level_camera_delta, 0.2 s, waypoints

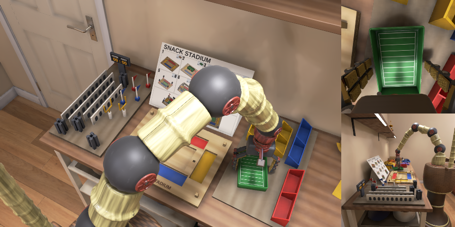R 307 1051 610, 0 100 1, 99 0 -17, 126. Base. Camera 1085, -1 76 65, 100 1 0

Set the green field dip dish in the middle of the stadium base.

R500500500500499500460 B500500500
